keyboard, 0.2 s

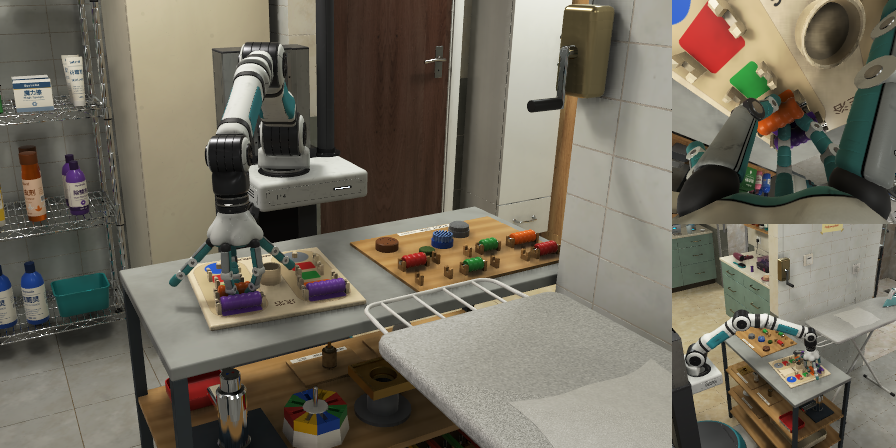R -186 562 1199, 3 100 -9, 36 -10 -93, 29, tips 0 -20 152, 114 -37 128, 13 20 149, -13 19 150, -115 -37 127. Base. Camera 598, 0 34 94, 100 0 0

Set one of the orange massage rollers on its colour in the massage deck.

> r2 thumb 0 -4 1 index -1 0 1 middle 1 1 0 ring -1 1 0 little 0 0 1
